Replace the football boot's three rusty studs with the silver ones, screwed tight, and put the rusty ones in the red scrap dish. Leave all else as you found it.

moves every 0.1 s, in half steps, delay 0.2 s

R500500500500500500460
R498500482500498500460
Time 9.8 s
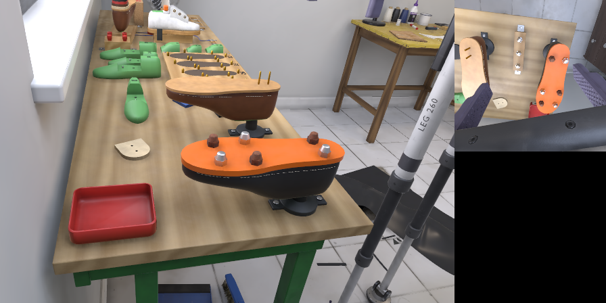C532 R546523395500600500557500418110e595498327

R494500456500494500460
R494518434500490500500
R493544428500490500460
R494576440500490500460
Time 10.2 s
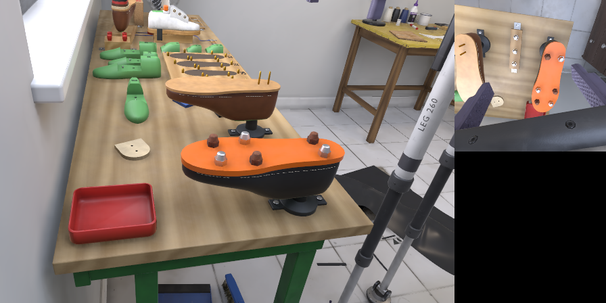C532 R545523390500600500559500419099e596499326

R495598460500490500460
R497610478500490500462
R498614488500490500500e517546476
R501600492500490500500e512540482
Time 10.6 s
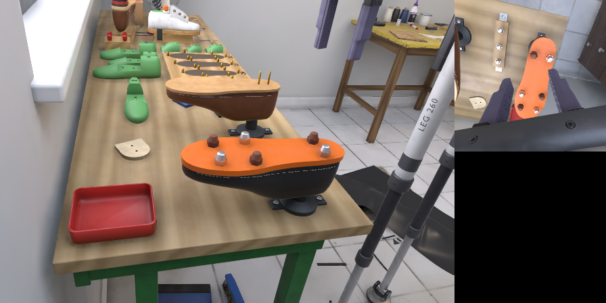C532 R544539379500600500564500423041e602509318

R501578494500490500500e508532487
R500548498e505520491
R500522498500496500500e502506498
R500504500
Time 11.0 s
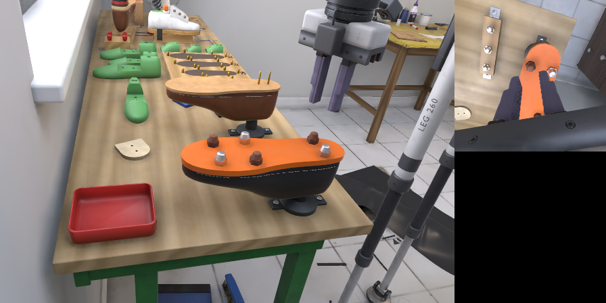C532 R544557378500600500570500428025e604517314

hold
hold
R498518498
R496538497
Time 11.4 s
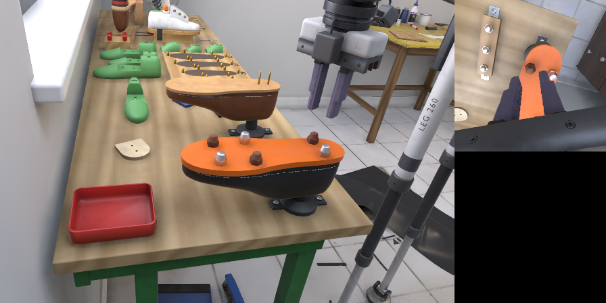C532 R544559378500600500570500429025e605518314

R496554497500498500500
R498556498
R500544500
R500528500
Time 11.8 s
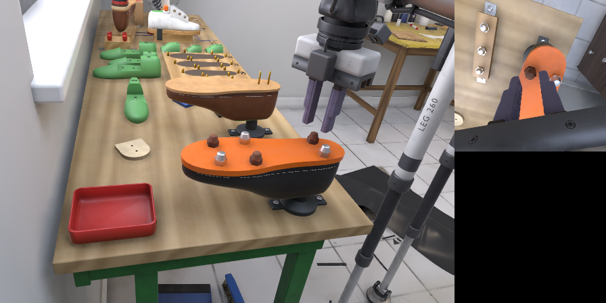C532 R543567377500600500571500429025e604521313

R500512500
hold
hold
R500500500500500500483
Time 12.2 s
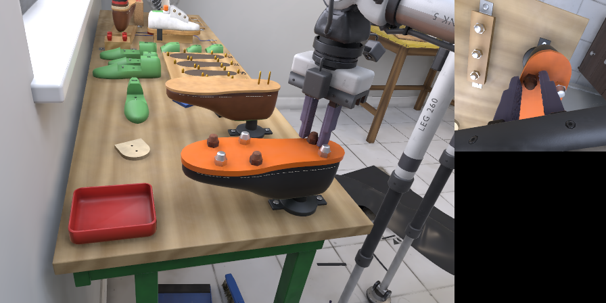C532 R543572377500600500571500429025e604524312

hold
hold
hold
hold
hold
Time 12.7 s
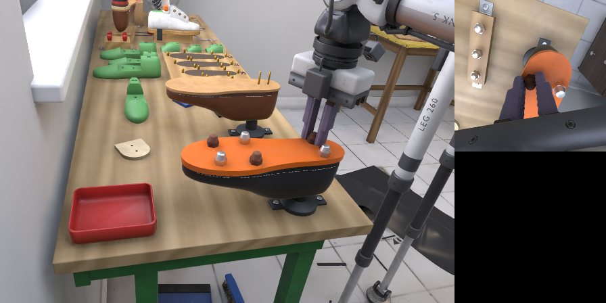C532 R543572377500600500571500429015e604524312

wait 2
R500500498500454500500
R500500498500408500500
R500500498500382500500
R500500498500380500500
R500500498500378500500
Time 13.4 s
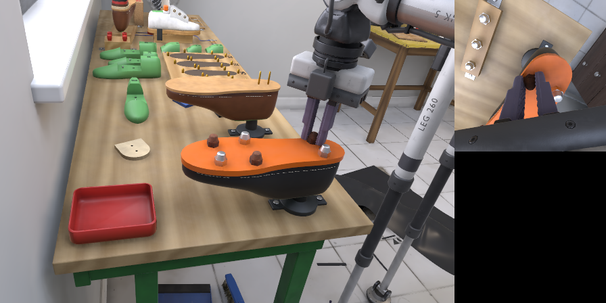C532 R543572377500600500588500452015e605521313

R502500498500378498500e507480505
R502500498500380498500e502494502
R502500498500380498500e498508498
R502500498500378500500e500498502
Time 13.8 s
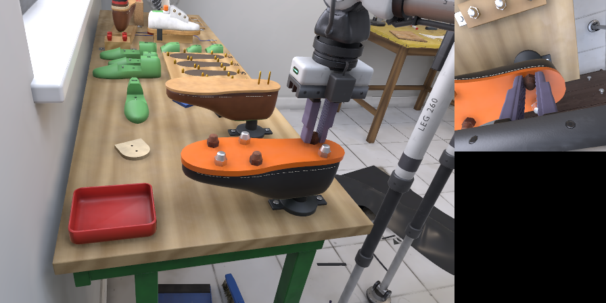C532 R543572377500600500595500532015e608513314

R502500498500378498500e500504498
R502500500500380498500e500496500
R502500500500380498500e498504498
R504500499500380500500e504498499
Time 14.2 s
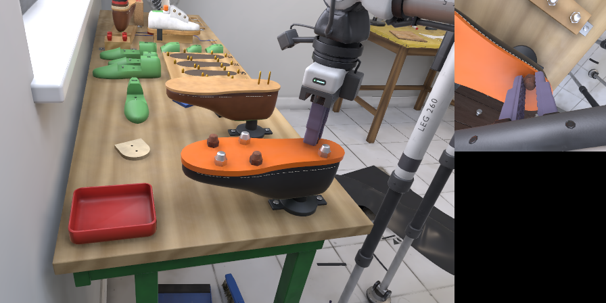C532 R542572377500600500541500591015e608514314

R504500499500378500500e500508498
R504500499500378498500e500500500
R502500500500380498500e498504498
R502500502500380500500e502488504
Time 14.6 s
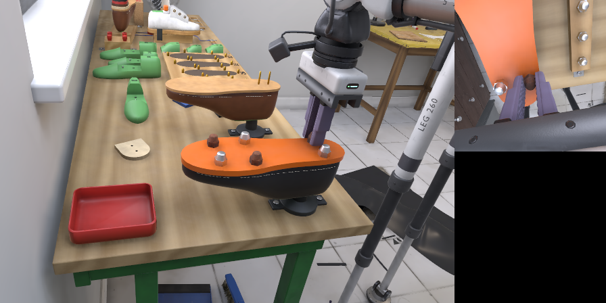C532 R542572377499600500461500592015e608514314

R502500502500380500500e500500500
R502500502502380500500e504490503
R502500502502382500500
R502500502500400500500e510464513
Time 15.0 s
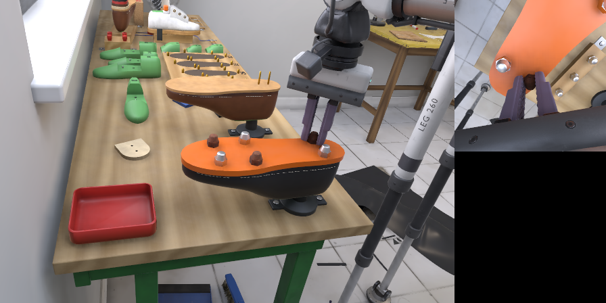C532 R543572377500600499406500533015e608513315

R500500502500424500510
R500500502502456500500
hold
hold
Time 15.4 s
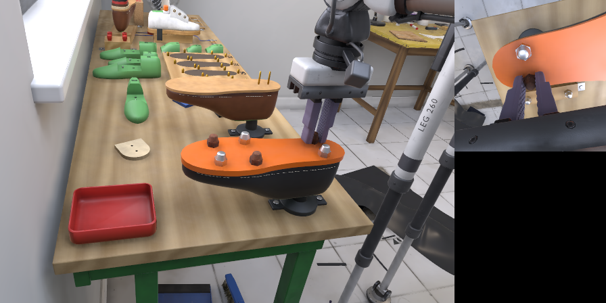C532 R543572377500600499406500466015e609508316

R500500500
hold
R500500500500508500500
R500500500500546500500
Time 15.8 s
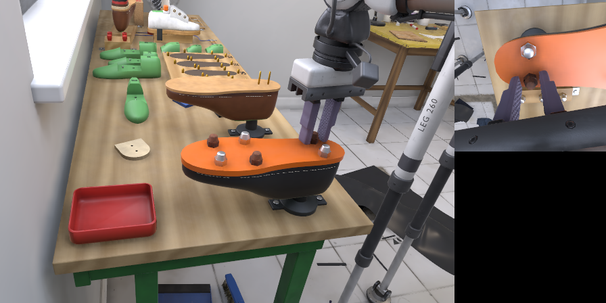C532 R543572377500600500409500458025e610507317

R500500500500590500500
R500500500500616500500
R500500500498620500500e482554484
R500500500498620500500
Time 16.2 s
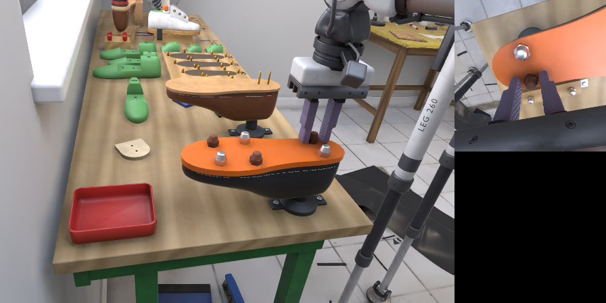C532 R543572377500600500401500487025e609511315

R500500500500622500500
R500502500500622500500
R500500500500622500500
R500500502500620500500
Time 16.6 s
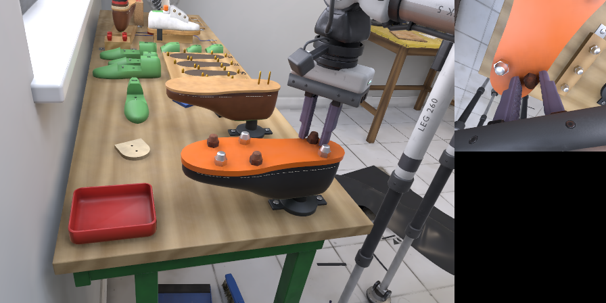C532 R543572377500600500423500564025e605521313

R500500500500620500500e492514501
R500500500500620500500
R500500500500622500500e502490502
R500500502500622500500
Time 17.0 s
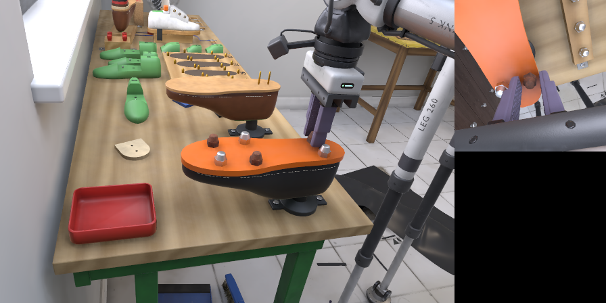C532 R543572377500600500496500600025e603528312

R500500500500622500500e500500500
R500500500500622500500e500500500
R500500498500620500500
R500500500500620500500e500494502
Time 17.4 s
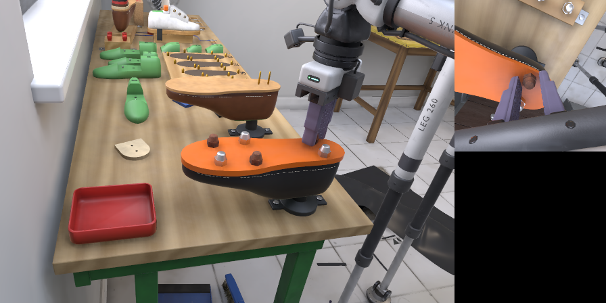C532 R543572377500600500572500570025e603528312

R500502502500622500500e500500500
R500500500500622500500e502490502
R500500500500622500500e502498500
R500500498500620500500e500502500
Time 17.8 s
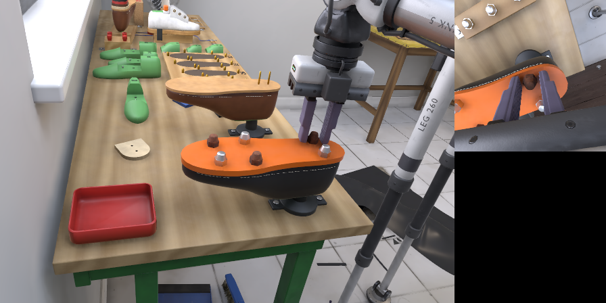C532 R543572377500600500600500494025e603527312

R500500500500620500500e500494502
R500500500500620500500
R500500500500616500500e498504500
R500500500500596500500e500494502
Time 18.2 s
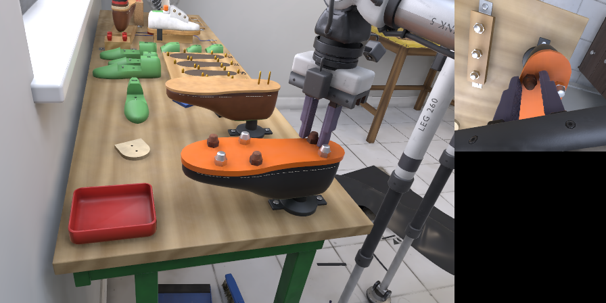C532 R543572377500600500563500422025e604527312

R500500500500568500482
R500500500500542500500
R500500500500524500500
hold
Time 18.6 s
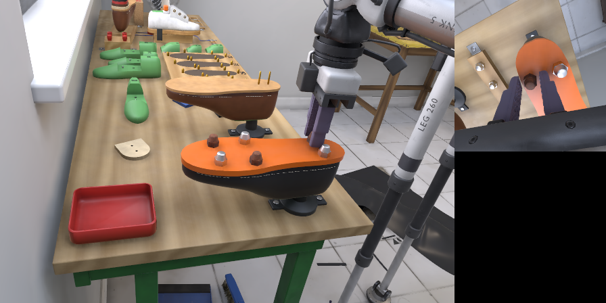C532 R543572377500600500502500400025e604527312

hold
R500500500500500500500
hold
hold
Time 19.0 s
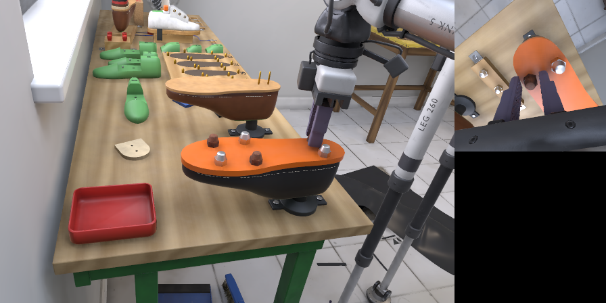C532 R543572377500600500491500400018e603528312

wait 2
R500500500500454500500
R500500500500408500500
R500500500500382500500e515450508
R500500500500380500500
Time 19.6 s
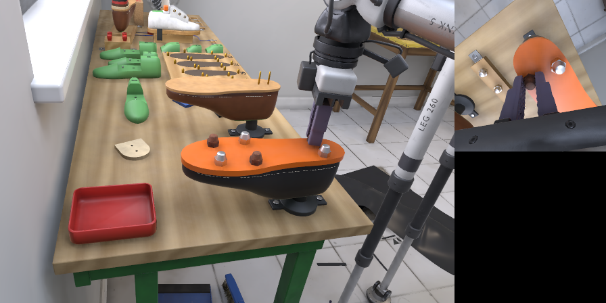C532 R543572377500600500500500400015e604527312

R500500500500378500500
R500500498500378500500
R500500498500378498500e505478505
R500500498500378498500e502486504
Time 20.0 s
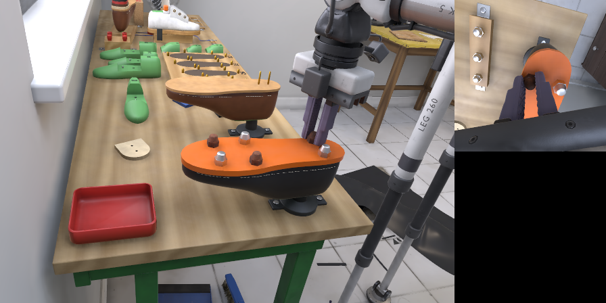C532 R543572377500600500573500432015e607518313

R500500498500380500500e498506498
R502500498500380500500e504494501
R502500498500378500500e500498502
R502500498500378498500e502494502
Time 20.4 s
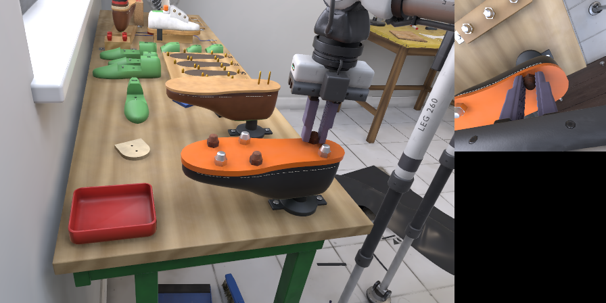C532 R543572377500600500600500509015e608514314

R502500500500378498500e496504501
R502500500500380500500e502498500
R502500500500380500500e502502498
R502500500500378500500e502498500
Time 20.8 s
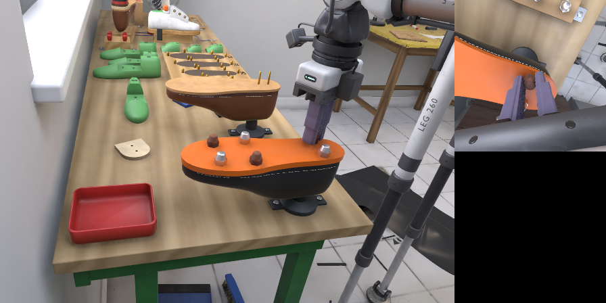C532 R543572377500600500561500580015e608513315

R502500500500378498500e497514494
R502500500500378500500e500502500
R502500500500380500500e502500500
R502500500500380500500e504492501
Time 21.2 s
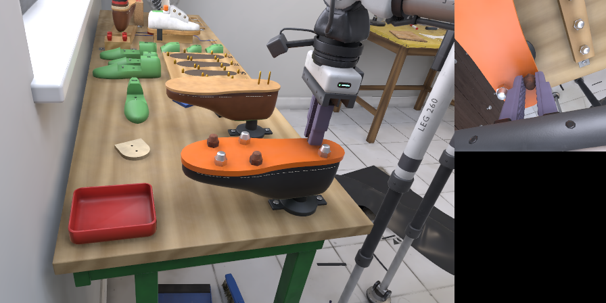C532 R543571377500600500482500598015e607514314

R502500500500378500500e500502498
R502500500500378500500e502498500
R502500502500378500500e500502500
R502500502500382500500e500500500
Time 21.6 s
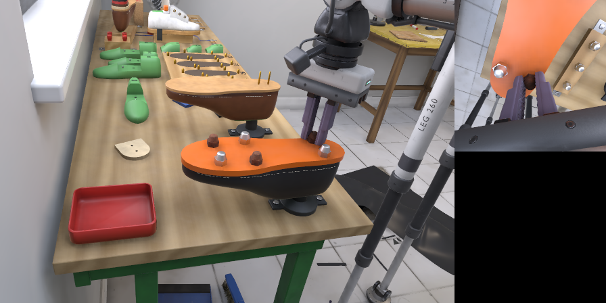C532 R543571377500600500415500553015e608513315

R502500502500400500500
R500500500500424500510
R500500500500456500500
hold
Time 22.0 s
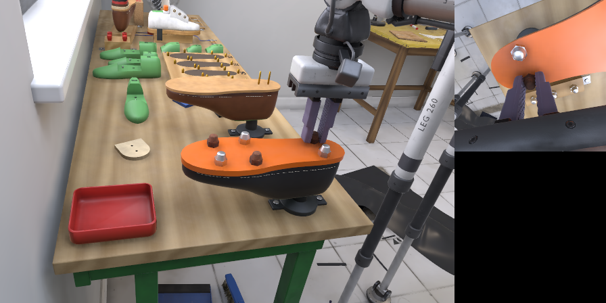C532 R543571377500600500403500477015e608512315

hold
R500500500500508500500
R500500500500546500500
R500500500500590500500e488544487
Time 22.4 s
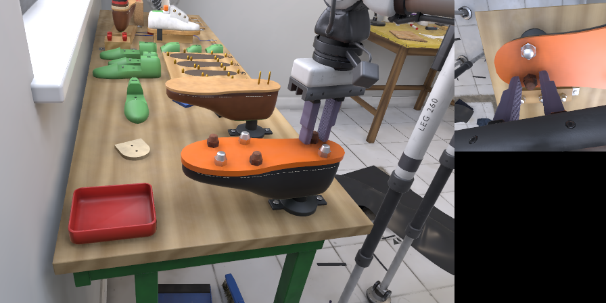C532 R543571377500600500409500458025e609510316

R500500500500616500500
R500500502500620500500
R500500502500622500500
R500500502500622500500e485550490
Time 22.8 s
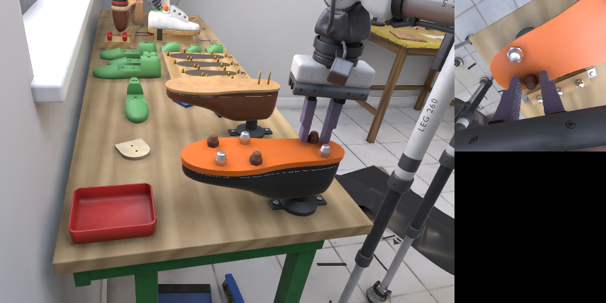C532 R543571377500600500400500507025e607517314

R500500500500622500500
R500502500500620500500e492524497
R500502500500620500500e496506501
R500500500500620500500
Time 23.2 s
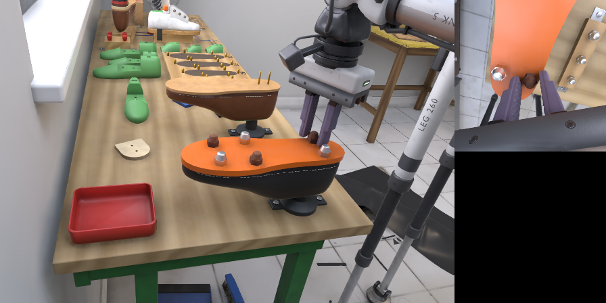C532 R543571377500600500438500579025e604526312

R500500500500622500500e502502498
R500500500500622500500
R500500500500622500500e504492499
R500500500500620500500e502496500
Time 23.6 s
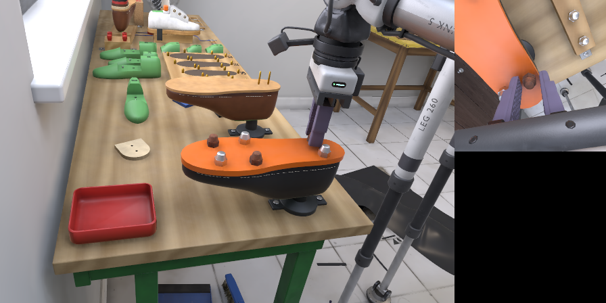C532 R543572377500600500517500599025e603528312

R500500498500620500500e502498500
R500500500500622500500e502496500
R500500500500622500500
R500500500500620500500e504492499
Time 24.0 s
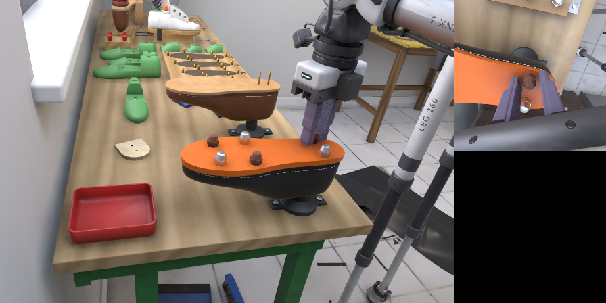C532 R543571377500600500584500554025e603527312

R500500500500620500500
R500500500500622500500e500494502
R500500502500622500500e500498500
R500500500500622500500
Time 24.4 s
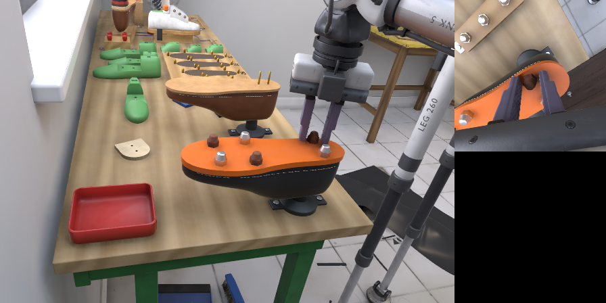C532 R543571377500600500597500474025e603527312

R500500500500620500500e500500500
R500500500500616500500e500502500
R500500500500594500500
R500500500500568500482e498504500
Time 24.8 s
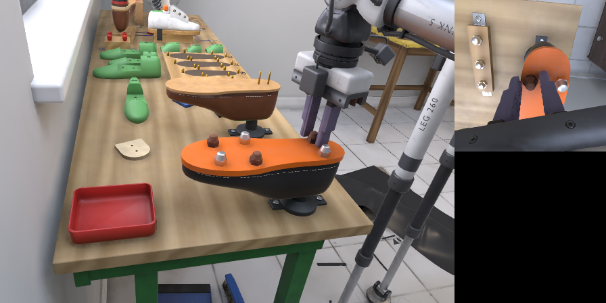C532 R543572377500600500545500411025e603528312

R500500500500542500500
R500500500500524500500
R500500500500510500500
hold
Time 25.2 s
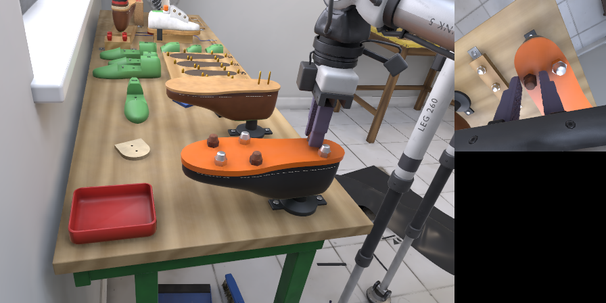C532 R543571377500600500495500400018e603528312

hold
R500500500500500500500
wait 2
R500500500500454500500e506476503
R500500500500408500500
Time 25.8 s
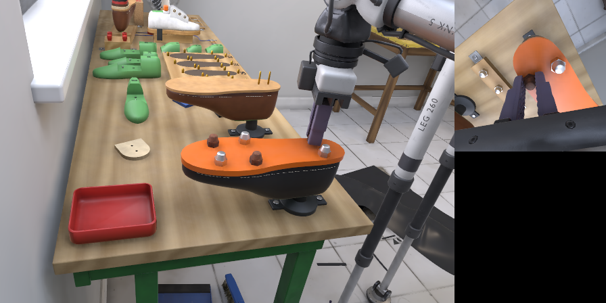C532 R543571377500600500491500400015e603529312

R500500500500380500500
R500500500500380500500
R500500500500378500500
R500500500500378500500
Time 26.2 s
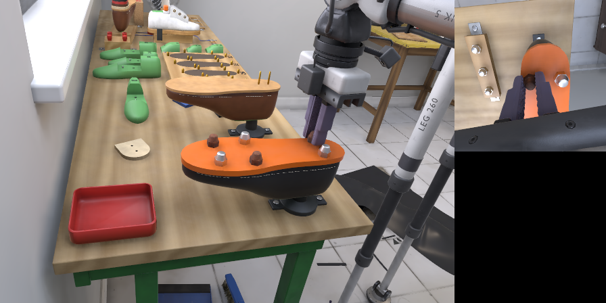C532 R543571377500600500549500413015e605523312

R500500498500378500500e511466509
R500500498500380500500e505482505
R500500498500380500500e500498502
R500500498500378500500e502498500
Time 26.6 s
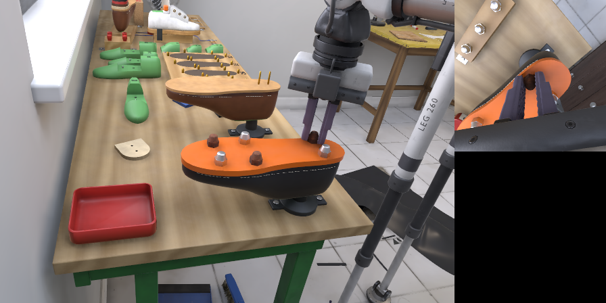C532 R543571377500600500597500478015e607514314

R502500498500378500500e500504500
R502500498500378500500e502498500
R502500498500380500500e502504498
R502500500500380500500e500500500
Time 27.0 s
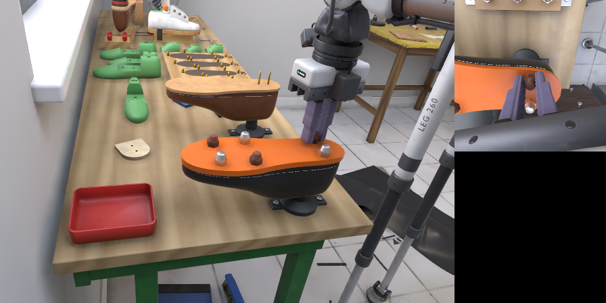C532 R543571377500600500582500557015e608513315

R502500500500380500500e498504500
R502500500500378500500e502498500
R502500500500378500500e500502500
R502500500500378500500e502500500
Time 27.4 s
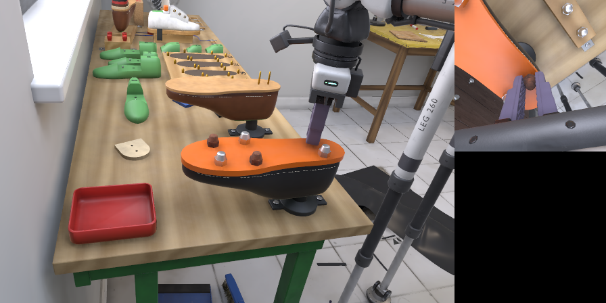C532 R543571377500600500513500599015e608513315

R502500500500380500500e498512496
R502500500500380500500e502498500
R502500500500378500500e500500500
R502500500500378500500e504492501
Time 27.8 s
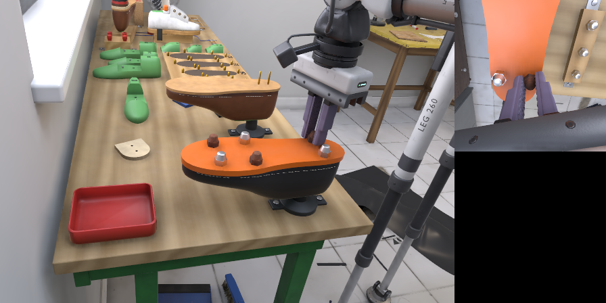C532 R543571377500600500435500576015e608514314

R502500502500380500500e498502500
R502500502500382500500e500498500
R502500502500400500500
R500500500500422498510
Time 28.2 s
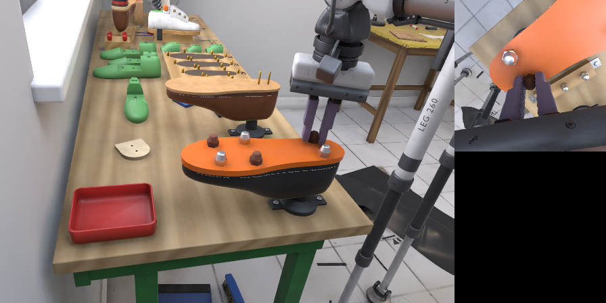C532 R543571377500600500400500503015e608513314

R500500500500456498500
hold
hold
R500500500500508500500
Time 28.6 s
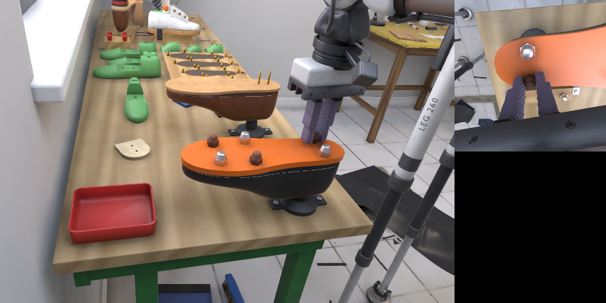C532 R543571377500600500409500458023e609510316

R500500500500546500500e495526491
R500500500500590500500
R500500500500616500500
R500500502500620500500e484550488
